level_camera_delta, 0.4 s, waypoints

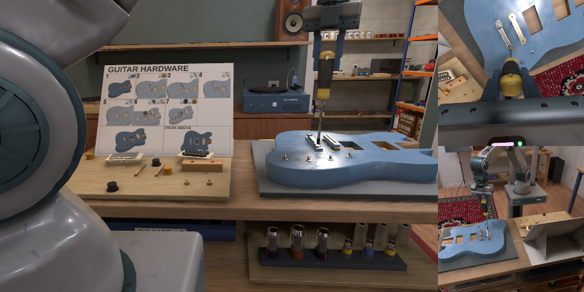R 240 15 611, 0 100 -1, 90 0 -44, 31. Camera 1134, -1 31 95, 100 2 0

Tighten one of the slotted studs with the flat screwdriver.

R500500500500464500491
